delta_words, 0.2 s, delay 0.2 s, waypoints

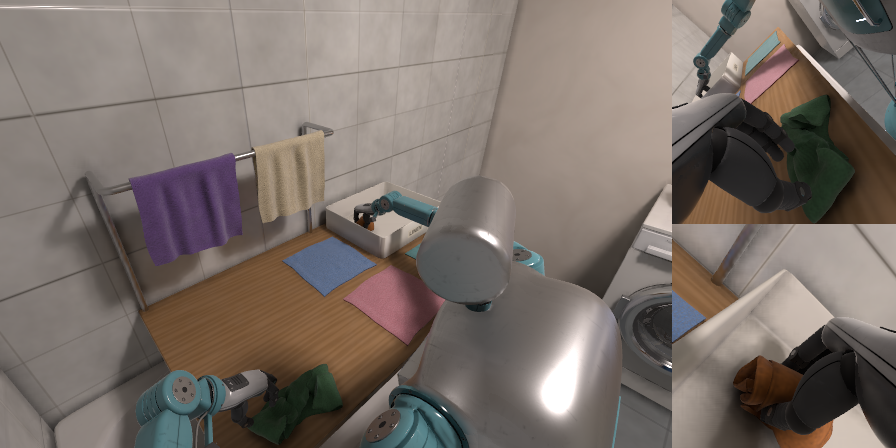R 89 728 1196, -15 97 17, -63 -23 74, 16, tips 12 24 125, 21 53 126, 4 58 126. L -161 664 382, 9 99 10, -66 14 -74, 37, tips 15 -21 125, 21 -73 126, 4 -72 125. Base. Camera 762, -1 51 86, 100 1 0

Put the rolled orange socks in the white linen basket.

R down 1 tipaway 0 close 15t504510498i499493497m500496499 L right 0 tipaway 0 close 1t500500500i500500500 B500500500
